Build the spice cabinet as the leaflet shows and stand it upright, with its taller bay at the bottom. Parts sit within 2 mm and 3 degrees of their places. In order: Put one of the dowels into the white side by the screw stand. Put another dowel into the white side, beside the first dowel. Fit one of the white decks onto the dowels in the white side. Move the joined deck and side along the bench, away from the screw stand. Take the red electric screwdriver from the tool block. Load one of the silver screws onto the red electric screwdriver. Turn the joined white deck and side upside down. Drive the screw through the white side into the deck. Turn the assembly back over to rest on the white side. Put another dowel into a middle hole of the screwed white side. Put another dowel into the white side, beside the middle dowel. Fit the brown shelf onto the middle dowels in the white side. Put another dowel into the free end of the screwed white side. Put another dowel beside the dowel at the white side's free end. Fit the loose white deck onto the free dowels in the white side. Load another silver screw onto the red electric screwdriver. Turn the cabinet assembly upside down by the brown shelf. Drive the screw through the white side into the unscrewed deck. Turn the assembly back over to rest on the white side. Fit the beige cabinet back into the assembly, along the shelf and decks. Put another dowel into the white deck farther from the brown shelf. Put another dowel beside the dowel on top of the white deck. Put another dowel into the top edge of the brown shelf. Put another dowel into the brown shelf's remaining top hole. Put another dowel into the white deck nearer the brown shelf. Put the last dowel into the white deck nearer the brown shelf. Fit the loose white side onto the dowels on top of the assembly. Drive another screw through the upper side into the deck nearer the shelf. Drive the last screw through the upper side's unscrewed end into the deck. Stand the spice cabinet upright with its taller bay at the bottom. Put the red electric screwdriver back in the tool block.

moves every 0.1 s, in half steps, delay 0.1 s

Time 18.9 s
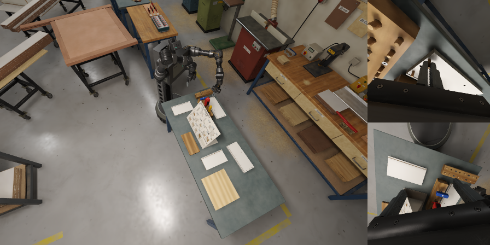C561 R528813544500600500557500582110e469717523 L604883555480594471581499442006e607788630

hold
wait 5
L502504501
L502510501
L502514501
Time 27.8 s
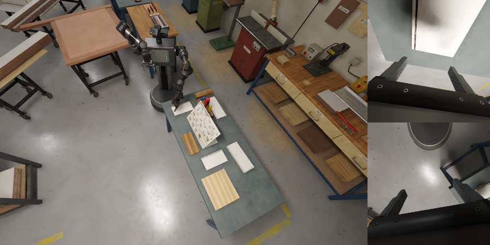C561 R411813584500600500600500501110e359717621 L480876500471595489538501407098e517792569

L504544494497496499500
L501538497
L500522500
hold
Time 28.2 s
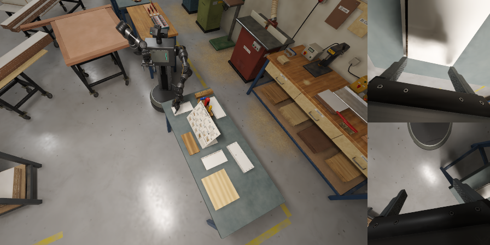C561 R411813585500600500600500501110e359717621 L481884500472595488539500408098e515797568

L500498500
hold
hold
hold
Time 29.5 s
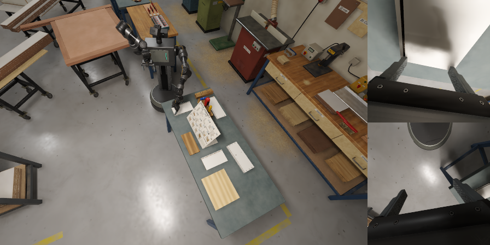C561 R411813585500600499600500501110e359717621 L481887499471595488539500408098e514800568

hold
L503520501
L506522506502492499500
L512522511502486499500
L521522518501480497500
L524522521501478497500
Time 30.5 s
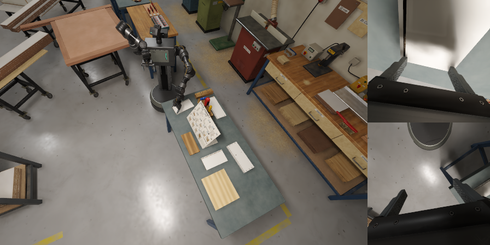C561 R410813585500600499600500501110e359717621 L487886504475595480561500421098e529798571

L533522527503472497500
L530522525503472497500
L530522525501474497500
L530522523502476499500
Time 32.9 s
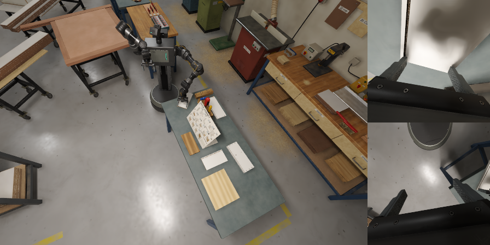C561 R410813585500600499600500501110e359717621 L509886518494595468598500482098e552799582

L524522506502488499500
hold
hold
hold
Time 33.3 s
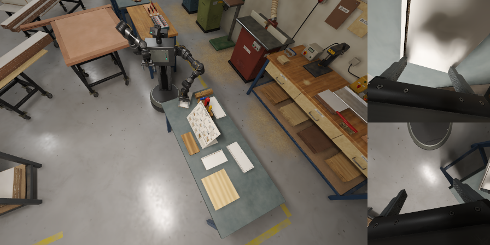C561 R410813585500600499600500501110e359717621 L511886518496595468599500487098e553799583

L508498504
L507474502
L503456497504504499500
L496456495504512499500
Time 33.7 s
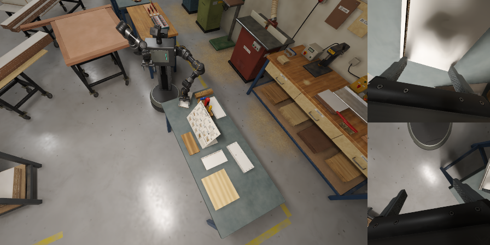C561 R411813584500600500600500501110e359717621 L512881518496595470599500485098e553796583

L494482496502516499500
L495512498502514499500
L499532498
L500532500e494508496
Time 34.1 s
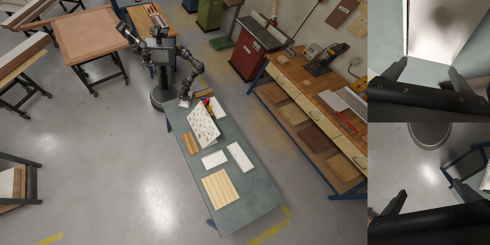C561 R411813585500600500600500501110e359717621 L511883518494596472597500478098e552797582

L500520500e500504500
hold
hold
hold
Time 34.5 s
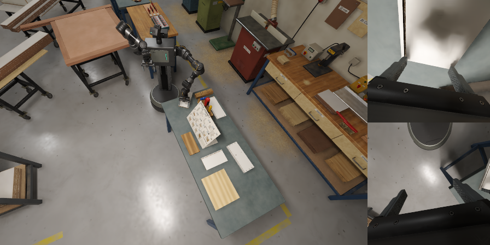C561 R411813585500600500600500501110e359717621 L511885518494596471598500478098e552797582

hold
L500504500
L500510500498502501500
L500514500
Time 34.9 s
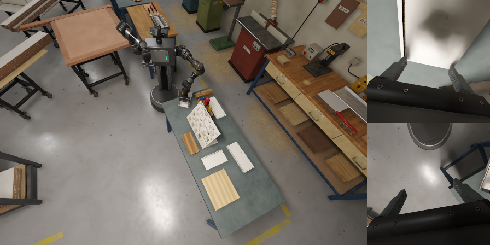C561 R411813585500600500600500501110e359717621 L511886518493595471597500477098e552798582

L500516500
L500516500
L500518500
L500520500500500500500
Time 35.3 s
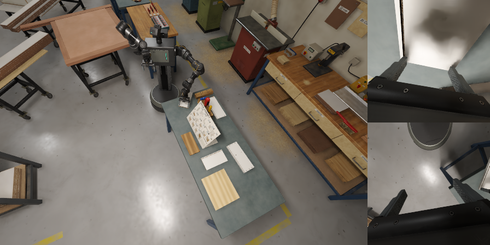C561 R411813585500600499600500501110e359717621 L511887518493595470597500477098e553799582

hold
hold
hold
L493520498502498499500
L483520495502494499500
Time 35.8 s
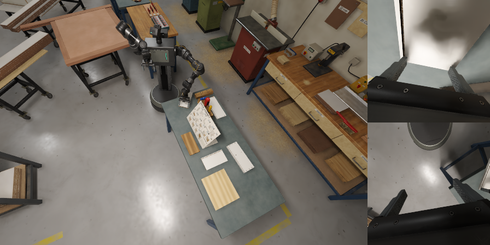C561 R411813585500600499600500501110e359717621 L511887518493595469597500477098e553799583

L471520491502492499500
L464520489502490499500
L469520492502492499500
L482520496
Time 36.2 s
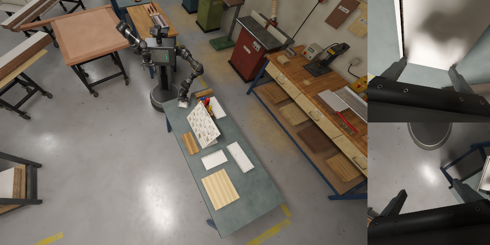C561 R411813585500600499600500501110e359717621 L506887516494595469598500482098e548799580

hold
hold
hold
L498488501
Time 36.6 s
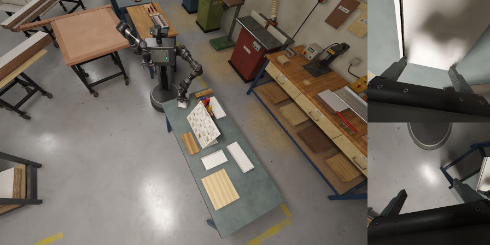C561 R411813585500600499600500501110e359717621 L505887516495595469599500483098e547799579

L496454501503500501500
L485416512505504513500
L472400533508510529500e540452530
L459390553513516542500
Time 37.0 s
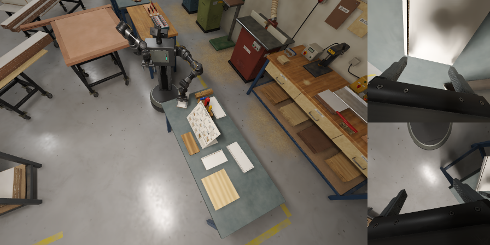C561 R410813584500600500600500501110e359717621 L503877517489595472598506482098e551793582

L452388562516518552500
L449394565518520557500
L451398566519518559500
L456410567517516560500
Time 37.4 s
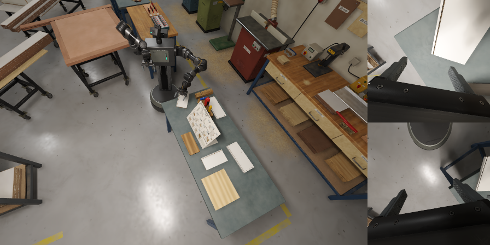C561 R411813585500600500600500501110e359717621 L494855529455588485587540473098e563790592

L460418567516512562497e559530553
L468434566514508563500
L474442564514504563500
L479454561512502564490
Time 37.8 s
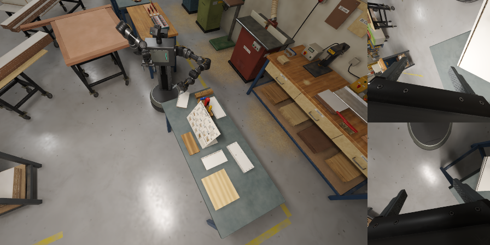C561 R411813585500600500600500501110e359717621 L487840542423564496562574473095e574798602

L485458559510498564480
L495464557510494564500
L503468556509490562487
L511474555509488562500
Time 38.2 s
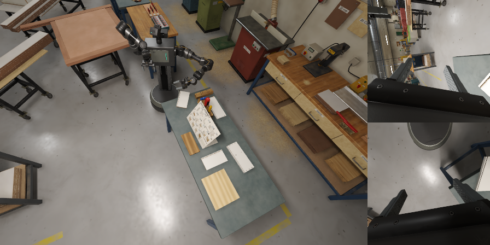C561 R411813585500600500600500501110e359717621 L484832553404527498527594480068e584813617

L517482553511484562490e530554585
L528496554513478559500e526544586
L538510552511470555493e522536586
L548530553514462550500e519530584
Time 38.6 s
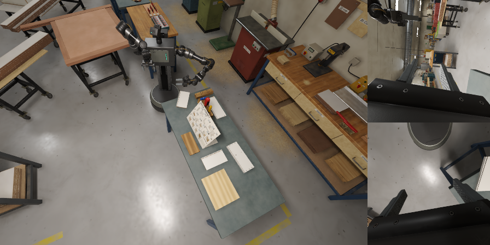C561 R411813585500600500600500501110e359717621 L488830564402489486491599488046e589821634

L559550553515456543500
L564576549517452530500
L562598544516450515500
L557618535517450500500
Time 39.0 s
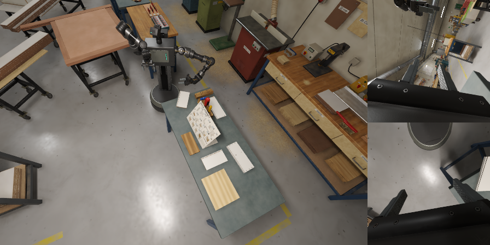C561 R411813585500600500600500501110e359717621 L500841573416469456470595492045e592825648

L550628527516454486500
L548634521515456478500
L545634518514458474500
L543630519514460474500
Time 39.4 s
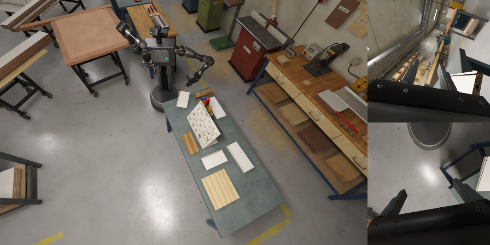C561 R411813585500600500600500501110e359717621 L511869579434484427484598494045e590832653

L540618518514462474500e484548508
L533594514512470479500
L522566509510478486500
L512536504506488492500
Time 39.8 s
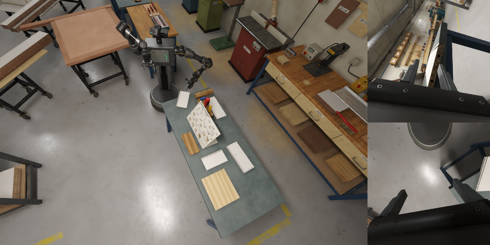C561 R411813585500600500600500501110e359717621 L517887582448498415498600499045e588840655

L505514502
hold
hold
hold
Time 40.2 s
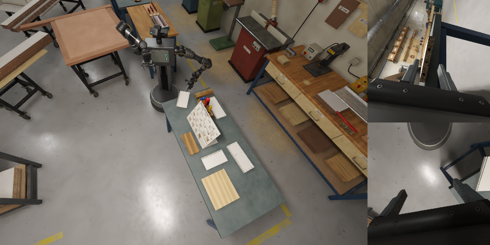C561 R411813585500600500600500501110e359717621 L518890582451501413500600501045e587841655

L488496479
L479494459498502501493
L472494446
L473496448500502500483
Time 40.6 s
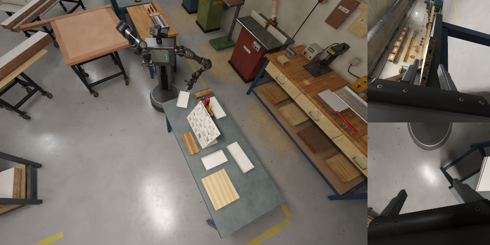C561 R411813585500600500600500501110e359717621 L515890576450500413500600500041e586843653

L476498456
L479498465
L486500479
L495500491
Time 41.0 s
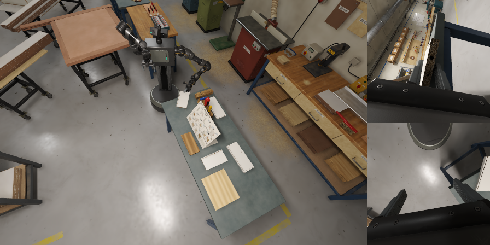C561 R411813585500600500600500501110e359717621 L511889568450500413500600500028e584845649

L499500498
hold
hold
L497500499500500500496
L496500495
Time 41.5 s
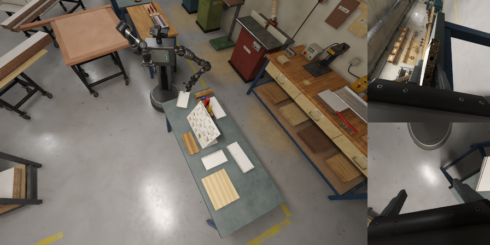C561 R411813585500600500600500501110e359717621 L511889568450500413500600500028e584846649

L495500491
L494500489
L494500489
L495500493
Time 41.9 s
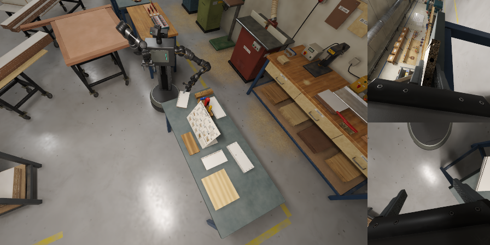C561 R411813585500600500600500501110e359717621 L510889566450500413500600500024e584846648

hold
hold
L500500500500500500476
hold
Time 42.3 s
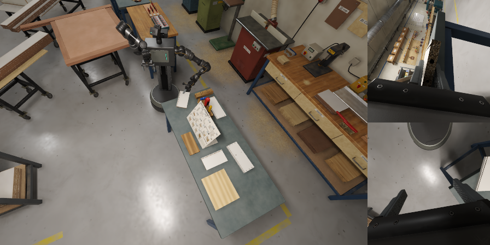C561 R411813585500600500600500501110e359717621 L509889566450500413500600500024e583847647

hold
hold
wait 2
L501476502
L500450500
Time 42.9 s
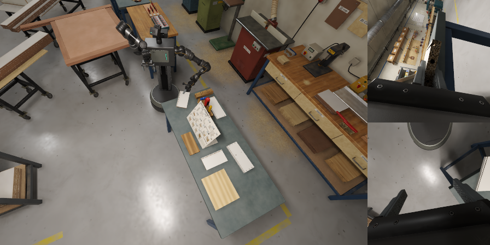C561 R411813585500600500600500501110e359717621 L509889566450500413500600500016e584846648

L499426496
L491422493
L474428475494500496500
L455434457493498492500e494500464
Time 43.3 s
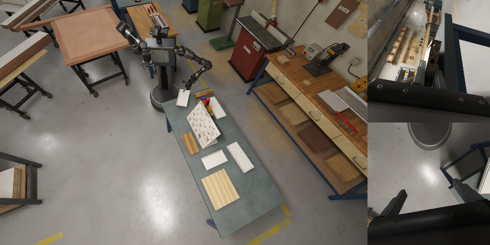C561 R411813585500600500600500501110e359717621 L509876565450502413501600502016e587838648

L435436436492498488500
L423436428491500486500
L419434421491500486500
L421436420491500486500
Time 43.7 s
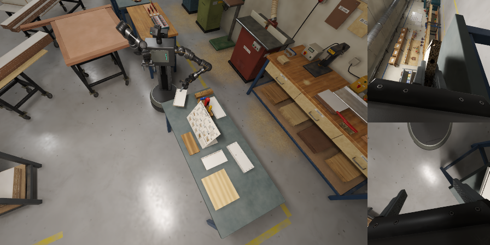C561 R411813584500600500600500501110e359717621 L494863550451504413511599498016e582842635

L419436421492500484500
L419436421492500484500
L419436421492500484500e440502398
L419434423491500486500e436492398
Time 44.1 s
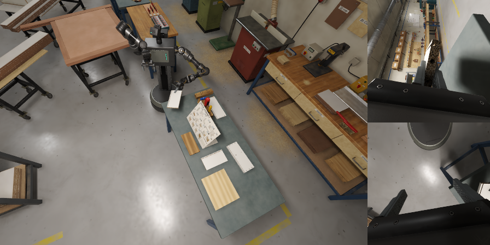C561 R411813585500600500600500501110e359717621 L480852536452506412520598496016e572845616

L416430432e434486403
L415428452497500503500e434488415
L430436499503502520500e448506449
L452450543508502535500e467530486
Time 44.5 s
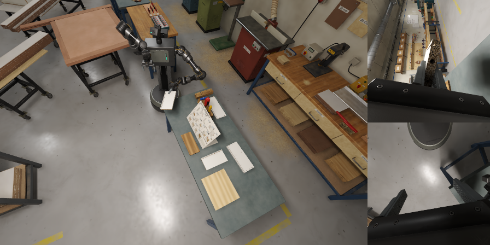C561 R411813584500600500600500501110e359717621 L462838525452506412520598495016e560842600

L473468561509502537500e480542509
L485476548504502530500e485536512
L492488526502502516500e491524510
Le498512505
